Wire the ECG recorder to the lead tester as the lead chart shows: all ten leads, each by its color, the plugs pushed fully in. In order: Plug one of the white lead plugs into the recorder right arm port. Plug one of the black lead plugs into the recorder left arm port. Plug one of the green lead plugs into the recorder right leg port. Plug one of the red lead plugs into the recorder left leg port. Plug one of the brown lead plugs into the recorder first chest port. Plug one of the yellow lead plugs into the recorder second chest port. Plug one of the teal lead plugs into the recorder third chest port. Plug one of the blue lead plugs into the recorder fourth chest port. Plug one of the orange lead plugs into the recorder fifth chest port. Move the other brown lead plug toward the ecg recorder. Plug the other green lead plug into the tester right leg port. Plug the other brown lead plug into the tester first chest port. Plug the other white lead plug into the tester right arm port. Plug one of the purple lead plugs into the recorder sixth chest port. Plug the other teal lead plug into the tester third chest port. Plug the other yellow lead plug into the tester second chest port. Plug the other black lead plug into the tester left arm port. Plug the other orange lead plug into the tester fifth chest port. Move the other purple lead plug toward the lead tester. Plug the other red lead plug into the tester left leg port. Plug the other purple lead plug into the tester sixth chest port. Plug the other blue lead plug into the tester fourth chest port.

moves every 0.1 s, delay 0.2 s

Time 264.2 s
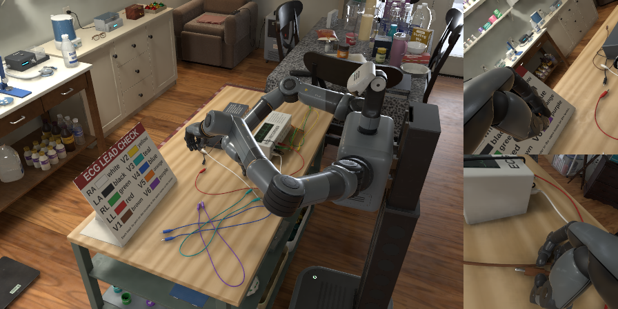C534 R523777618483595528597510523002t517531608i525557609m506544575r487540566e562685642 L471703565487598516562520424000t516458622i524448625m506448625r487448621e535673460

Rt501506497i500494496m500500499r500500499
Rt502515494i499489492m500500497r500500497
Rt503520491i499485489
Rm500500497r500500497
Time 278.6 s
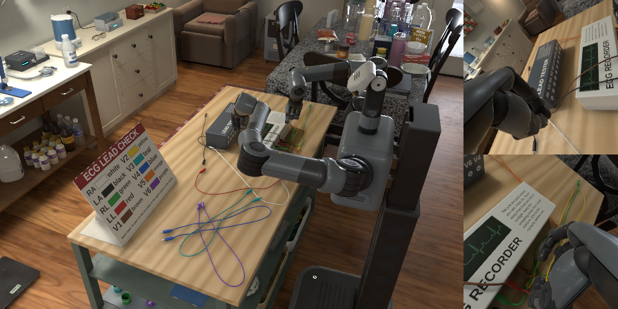C534 R566742670480594474528531591012t518527607i526566609m506544575r487541566e656676669 L510722626497599509522510403000t515455622i524449625m506448625r487448621e518679507

R485509470505467503500 L466483447502487501500i500501500m500501500e511494452
R488517474505469504500 L466484447502487501500i500501500m500500499e514494455
R492521483504473504500 L466483448502487501500m500500499e517493458
R496521492502479503500 L466484448502488501500m500499500
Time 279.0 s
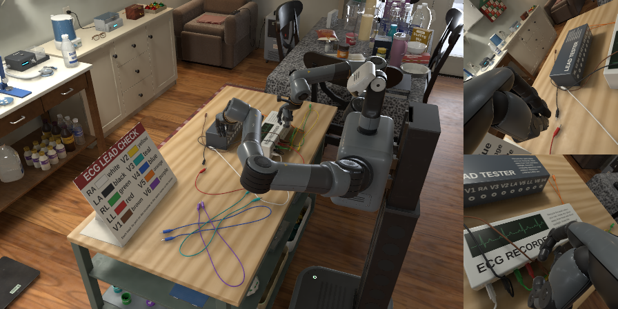C534 R560741656491597476479522595012t518527607i526566609m506544575r487541566e654675669 L495714603494599513540514410000t515458622i524448625m506449625r487448621e521677485

R499514498501488502500e505504498 L467484449502490501500m500500501
Re504505499 L469486451501491501500
L474488458501493501500m500501500
R500500500 L480491468500495501500
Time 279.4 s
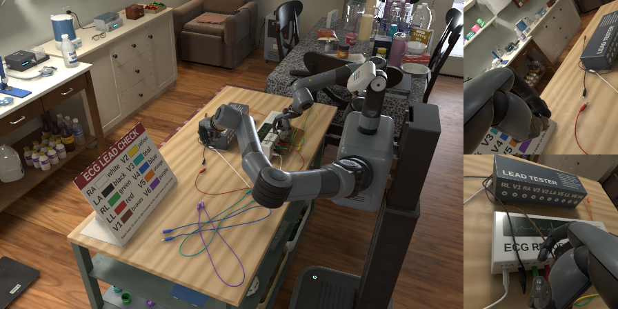C534 R558748652494597478449516585012t518527607i526566609m506544575r487541566e656676669 L480707580490598516555519419000t515458622i524448625m506448625r487448621e529675467

L488496482m500501499
L496499495500499500500
hold
Lm500501500
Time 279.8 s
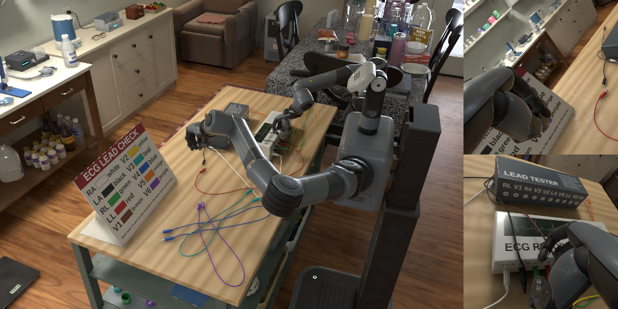C534 R558748651493597478449516585012t518527607i526566609m506544575r487541566e656677669 L471703566487598516561520424000t515459622i524448625m506448625r487448621e534674460

B500500499
Lt501499500 B500500490
Lm500502499 B500500472
R501500501 L501499502 B500500453
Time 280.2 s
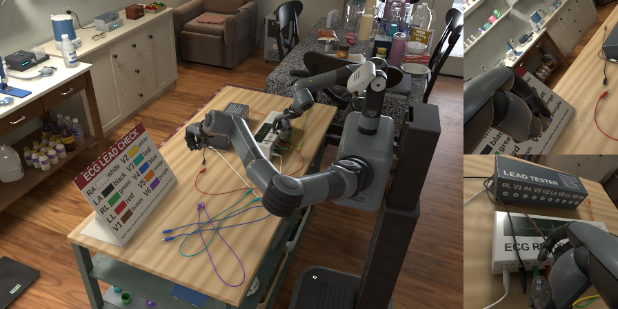C534 R558749652493597478449516585012t518527607i526566609m506544575r487541566e656677669 L471703566487598516562520424000t515459622i524448625m506449625r487448621e534674460

Li500501500 B500500442
R502501502 L501499503 B500500440
B500500446
Li500502499 B500500460
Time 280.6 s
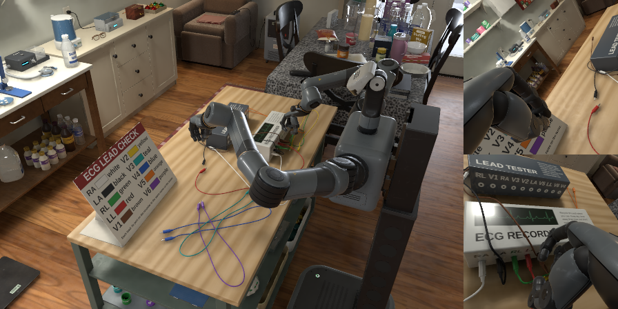C534 R568748658491597479457516589012t518527607i526566609m506544575r487541566e670677665 L474703580489598517554520418000t515459622i524448625m506449625r487448621e524674472

R499499498 Lt501498500 B500500478
L499500498
R498499499 L499500497
hold
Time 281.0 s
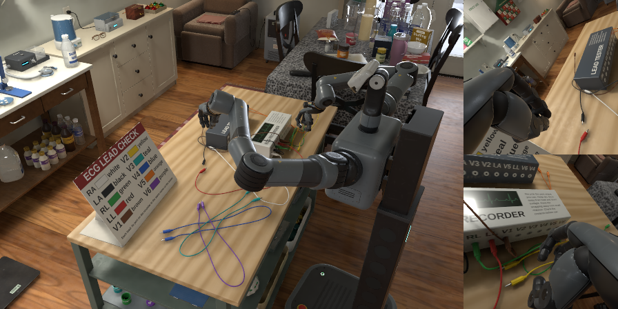C534 R586749666488597480471516594012t518527607i526566609m506544575r487541566e685677658 L481703604491598518541520411000t516459622i524449625m506449625r487448621e515674486

hold
hold
hold
R500511500501491501500
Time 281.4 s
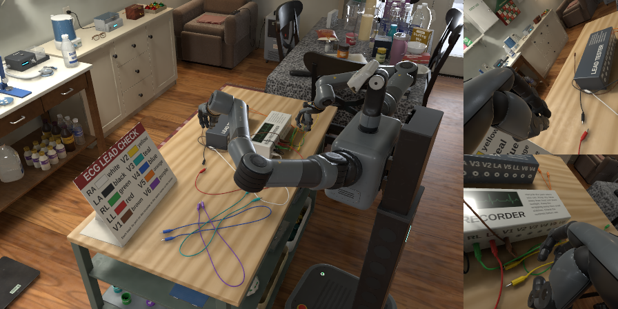C534 R585748665488597480471516594012t518527607i526566609m506544575r487541566e685677659 L480703603491598518541520411000t516459622i524448625m506449625r487448621e516674485

R501523499502481502500
R502534499503474503500
R502541500503471505500
R502541500502475505500
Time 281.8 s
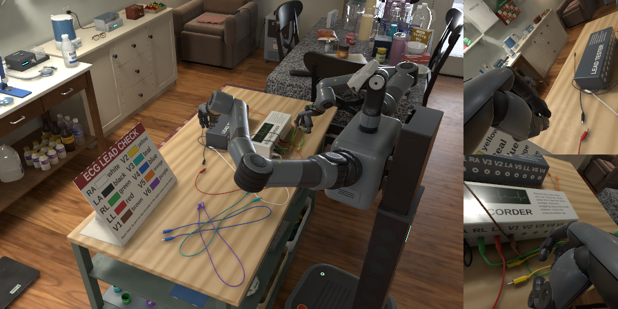C534 R585753665490597480458514590012t518527607i526566609m506544575r487541566e686677658 L480703603491598518541520411000t516459622i524448625m506449625r487448621e516674485

R502535499502481503500
R501520499501490502500
R501507500500497501500
hold
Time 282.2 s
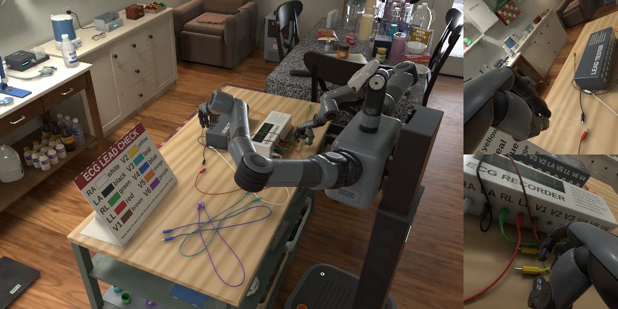C534 R586770665491598480428508569012t518527607i526566609m506544575r487541566e684677659 L480703603491598518541520411000t516459622i524448625m506449625r487448621e516674485

hold
R497503503500497500500
R494507507500495500500
R496509506
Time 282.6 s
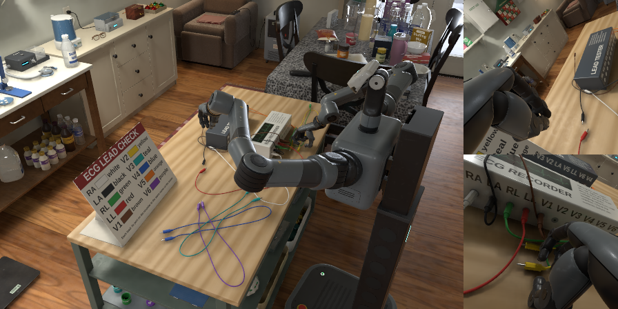C534 R586771665491598480426507567012t518527607i526566609m506544575r487541566e684677659 L480703603491598518541520411000t516459622i524448625m506449625r487448621e516674485

R499508502
R502505499
R503503498
R504503498
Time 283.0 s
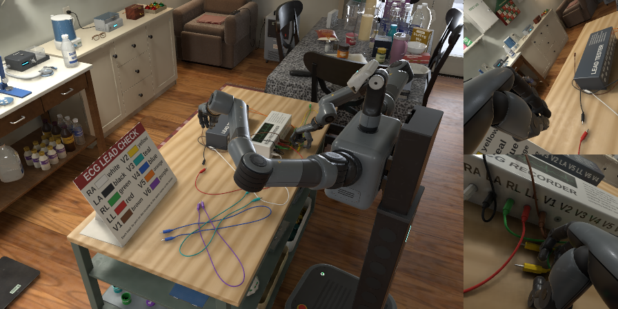C534 R584775667492598480424507564012t518527607i526566609m506544575r487541566e680677662 L480703603491598518541520411000t516459622i524448625m506449625r487448621e516674485

R504503498
hold
hold
R500500500
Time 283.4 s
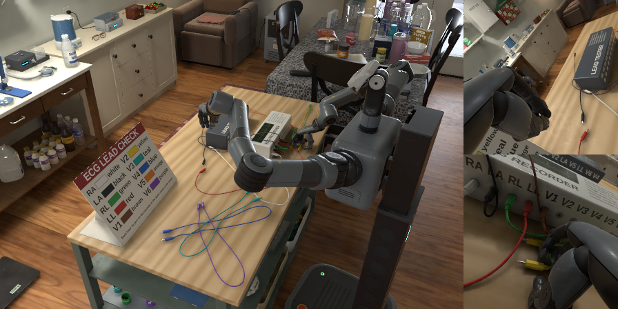C534 R586776667492598480424507564012t518527607i526566609m506544575r487541566e681677662 L480703603491598518541520411000t516459622i524448625m506449625r487448621e516674485

hold
hold
R501501500500499500500
R501504500
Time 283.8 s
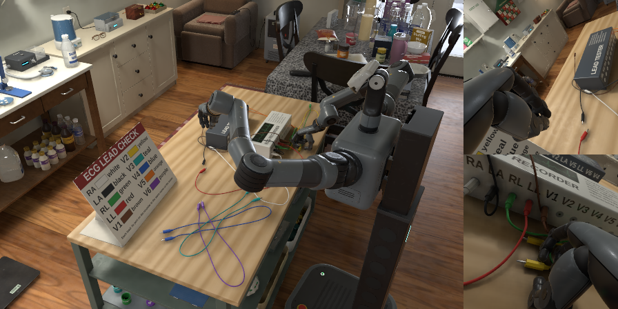C534 R586776666492598480424507564012t518527607i526566609m506544575r487541566e681677662 L480703603491598518541520411000t516459622i524448625m506449625r487448621e516674485

R501506500
R500506500
R500504500
R501499500
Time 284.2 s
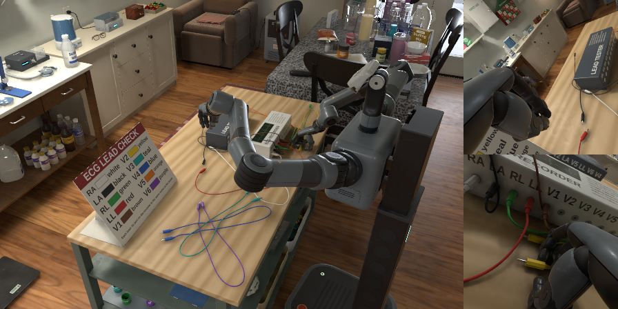C534 R586778666492598480423507563012t518527607i526566609m506544575r487541566e680677662 L480703603491598518541520411000t516459622i524448625m506449625r487448621e516674485

Ri500501502
R500500500
hold
hold
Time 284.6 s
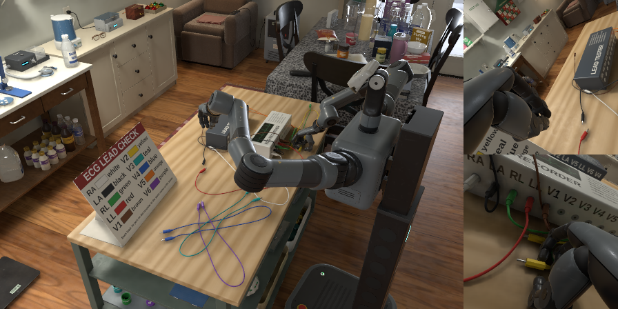C534 R586778667492598480423507563012t518527607i526566609m506544575r487541566e680677662 L480703603491598518541520411000t516459622i524448625m506449625r487448621e516674485

hold
Rt500505500i500495500
hold
Ri500495500
Ri500495500 Lt500499499
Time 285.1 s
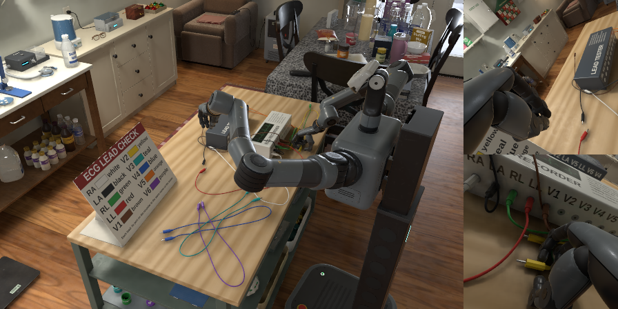C534 R586778667492598480423507563008t518529607i525563609m506544575r487541566e680677662 L480703603491598518541520411000t516459622i524448625m506449625r487448621e516674485

Ri500495500
Rt500501500i500495500
Rt499503500i499495500 Li500501500
R500501500t500501499i500498498
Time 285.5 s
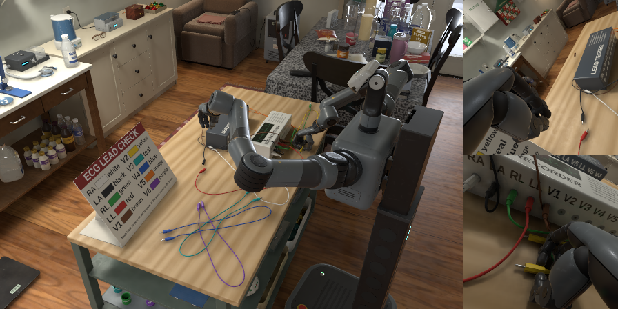C534 R586778667492598480423507563002t518532607i525557609m506544575r487541566e680677662 L480703603491598518541520411000t515459622i524448625m506449625r487448621e516674485

Rt501508496i499493495m500500498r500500498
Rt502514493i499488492m500500497r500500497
Rt503515493i499487492m500500497
Rt503516493i499486492m500500497r500500497 Li500502499
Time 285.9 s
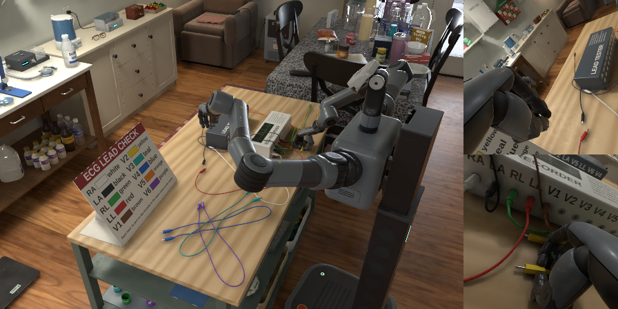C534 R586778666492598480423507564000t517533607i525555608m506544574r487541565e680677662 L480703603491598518541520411000t515459622i524448625m506449625r487448621e516674485

Rt503511496i499489494m500500497r500500497
Rt502506498i499493497m500500497 Lt501498500
Rt503506498m500500497r500500497
R500493500500501500500t503507497m500500497 L505502506
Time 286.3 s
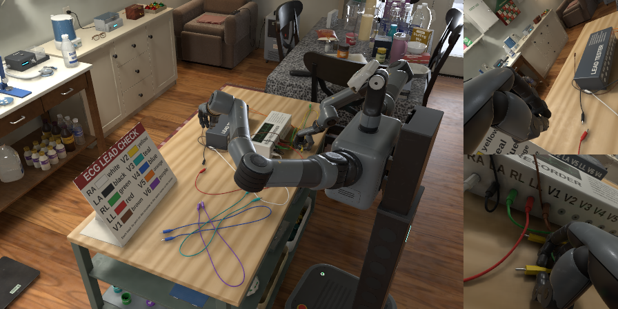C534 R586778667492598480423507563000t516534607i525554608m506544570r487541562e680677662 L480703603491598518541520411000t515459622i524449625m506449625r487448621e516674485

R500481501500502500500t503509496i499491495m500500497r500501497 L515507516
R500475501499508498500m500500497 L525512527499502500500
R500476501498518497500t503510496i499490494m500500497r500501498 L533517535498506499500
R500480502497526496500t503511495i499489494m500501498r500501498 L537521540497508499500e489503535
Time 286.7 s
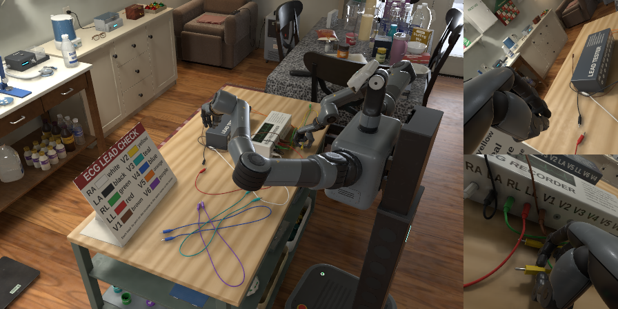C534 R586773667492598480425507566000t516534607i525554609m506544566r487541558e682677660 L484705608492598518541520411000t516459622i524448625m506449625r487448621e515675487

R499481503496530495500t503513494i499488492r500501499 L538524543496509499500
R499481503495533495500t504515493i499486491 L539523544496510499500
R500482503495534495500t504516492i499485490 L539523543496511498500
R500484504494534496500t505517492 L539523543496512499500
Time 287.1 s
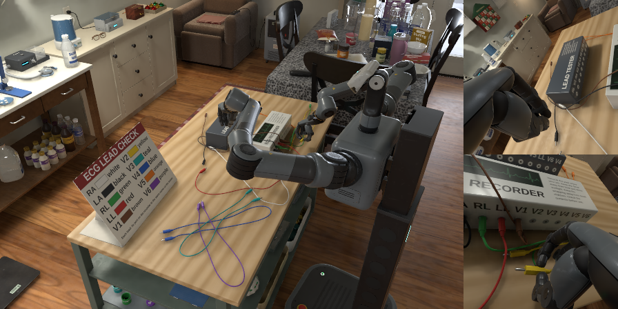C534 R586764667490597478457516589000t516534607i525554609m506545563r486543556e684676659 L501714626495599513530514406000t516459622i524448625m506449625r487448621e510676503

R499486506493534496500 L538524542496512499500e502507549
R496492508493534497500 L538527543496511499500e506507550
R492503508493534499500 L536528543496511499500e510510551
R491512507493533500500 L534530541497510500500e513514549
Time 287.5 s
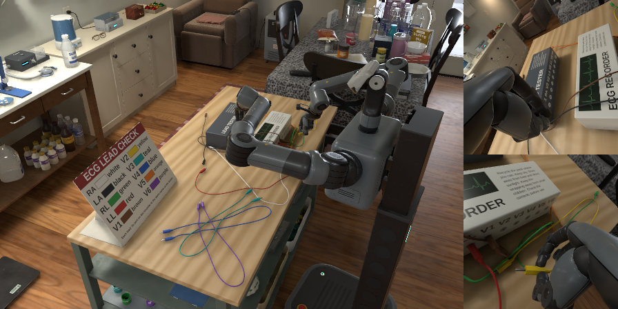C534 R586757669483595475507526596000t516535607i525554609m506545563r486543557e677675664 L518725644499600507513507401000t516459622i524448625m506449625r487448621e509680524

R492516505493532500500 L531533539497509500500e516517545
R493517504494529501500 L526533533498507500500e517516540
R493517503495523501500 L519530526499505500500
R494513502497514501500 L510521516500503500500
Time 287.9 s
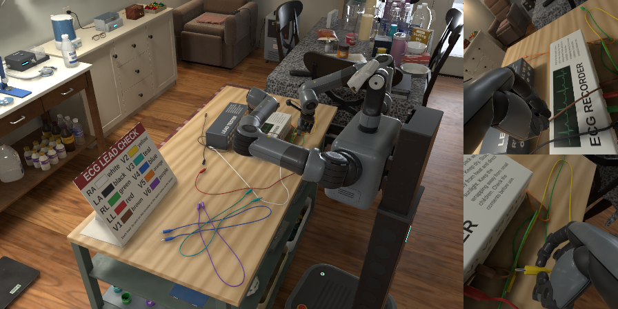C534 R582762672472593477552535578000t516535607i525554609m506545563r486543557e664674670 L532739662500600500498500400000t516459622i524448625m506449625r487448621e514686546

R497506501499506501500 L503509506
Rt505514493 L499501501
Rt504510495i499489493m500500499r500501499 L500499499
Rt504507497i499492495
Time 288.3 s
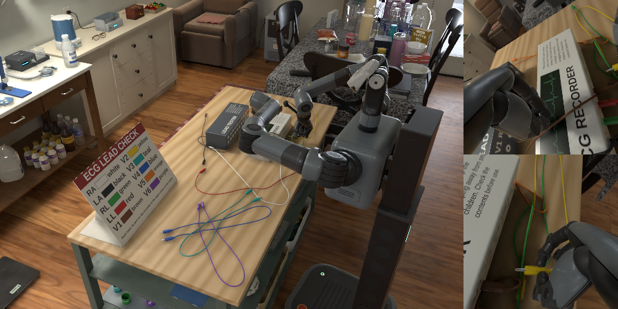C534 R580767674466592479564539566000t516535607i525554609m506545563r486543557e658675672 L536746668500600499495499400000t516459622i524448625m506449625r487448621e519691555

hold
R499500500 L499501500
R494503502498502497500m500500501e487498503 L499505501500501500500
R490507505496505495500e475499505 L500510502
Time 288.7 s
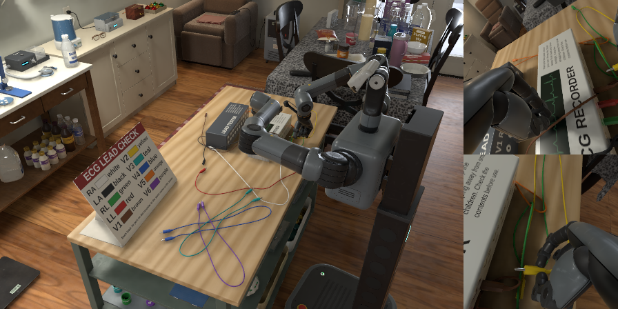C534 R580767674466592479564539566000t517534608i525554609m506545563r486544556e658675672 L536746668500600500495500400000t516459622i524448625m506449625r487448621e519691555

R488507507496506494500 L500513502
R489506507496505494500t503509496i499491495r500499501 L499512501499500500500t501493498i499507498m500504499r500504500
R492503505497503496500t504511495i499490494 L500510499t503483493i499513495m500507497
R495501503499501499500t502513494i499488492 L501509499t504473487i498519491m500510495
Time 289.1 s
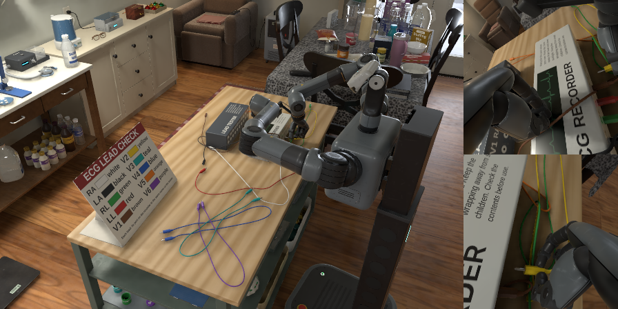C534 R576769675471593477570537561000t517534608i525554609m506545563r486544556e650675674 L536750669500600500494500400000t516459622i524448625m506449625r487448621e519693556

R496500501i499487492 L500509498t505473487i498518491
R495501502 L500511499
R495501503t503509496i499491494m500500499r500501499 Lt506474488
R495501503t503508497i499492495
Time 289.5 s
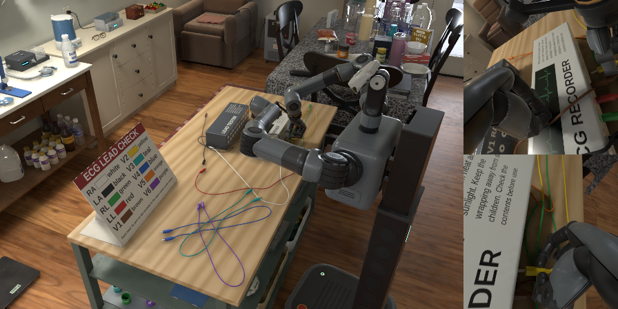C534 R574770677473593475573537558000t515534607i525554609m506545563r486543557e645675675 L536752668500600500494500400000t515457622i524451624m506450624r487452621e520694556

R497501503
hold
hold
hold
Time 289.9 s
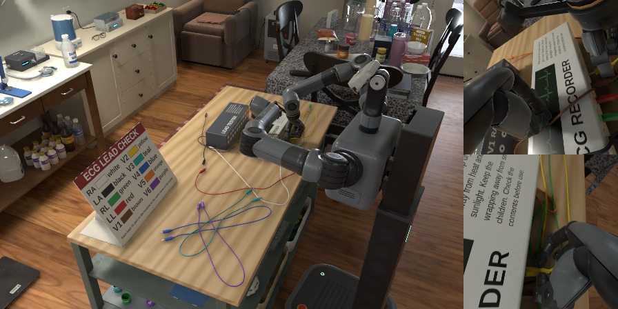C534 R572770677473593475573537558000t515534608i525554609m506545563r486544556e644676675 L536752668500600500494500400000t515457622i524451624m506450624r487452621e520694556

hold
hold
R498502502
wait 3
R497500501 L499512499
R495500502 L499513499
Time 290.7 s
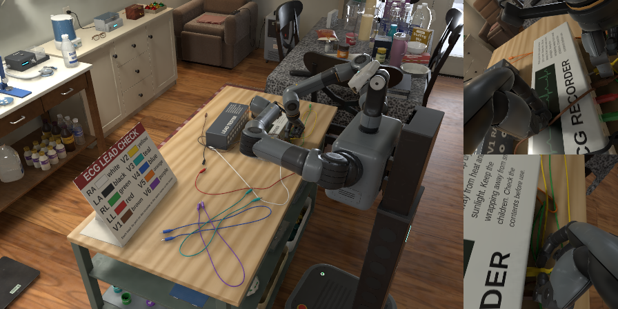C534 R572770677473593475573537558000t515534608i525554609m506545563r486544556e644676675 L536752668500600500494500400000t515457622i524451624m506450624r487452621e520694556

R493500503t503510496i499490494m500500501r500499501 L499514499
R491500503t504511495i499489493 L500515499
R489500504t505513494i499487492
R488501505t506514493i499485490
